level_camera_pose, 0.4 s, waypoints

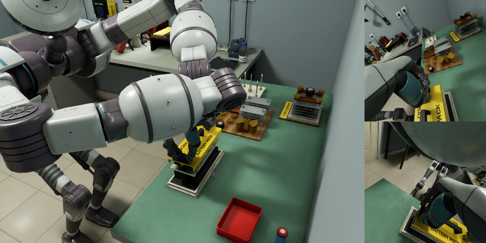R -24 536 648, 0 100 0, -89 0 45, 20, tips 20 38 153, 34 78 155, 8 79 154. L 66 536 817, 1 100 0, -20 0 -98, 20, tips 21 -37 153, 34 -77 154, 9 -77 154. Base. Camera 674, -3 54 84, 100 5 0
R494634412500600500411500545020t500500500i500500500m500500500 L516634454501600500480500402020t500500500i500500500m500500500 B500500500

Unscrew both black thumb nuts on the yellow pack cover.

R494633412500600500441500581031t500494500i500505500m500505500 L516633454500600500438500421031t501504500i500493500m500492500
